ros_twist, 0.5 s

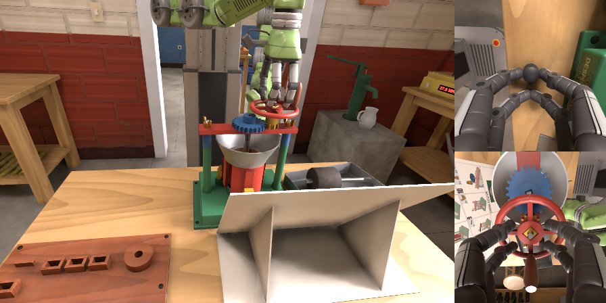R 525 102 325, 0 0 -100, -100 1 0, 40, tips 19 -28 147, 18 28 147, -18 28 147, -18 -28 146. L 363 116 20, 0 0 -100, 100 1 0, 18, tips 19 18 146, 18 -16 146, -18 -5 146, -18 6 146. Base. Camera 1051 -90 490, -85 14 -50, 13 99 5

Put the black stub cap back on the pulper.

right_twist: {linear: {x: 0.001, y: -0.125, z: 0.022}, angular: {x: 0.00, y: 0.00, z: 0.00}}
right_gripper: {position: 0.041}
right_thumb: {thumb_x: 0.000, thumb_y: 0.000, thumb_z: 0.000}
right_index: {index_x: 0.000, index_y: 0.000, index_z: 0.000}
right_middle: {middle_x: 0.000, middle_y: 0.000, middle_z: 0.000}
right_ring: {ring_x: 0.000, ring_y: 0.000, ring_z: 0.000}
left_twist: {linear: {x: 0.000, y: 0.000, z: -0.002}, angular: {x: 0.00, y: 0.00, z: 0.00}}
left_gripper: {position: 0.004}
left_thumb: {thumb_x: 0.000, thumb_y: 0.000, thumb_z: 0.000}
left_index: {index_x: 0.000, index_y: 0.000, index_z: 0.000}
left_middle: {middle_x: 0.000, middle_y: 0.000, middle_z: 0.000}
left_ring: {ring_x: 0.000, ring_y: 0.000, ring_z: 0.000}
cmd_vel: {linear: {x: 0.000, y: 0.000}, angular: {z: 0.000}}
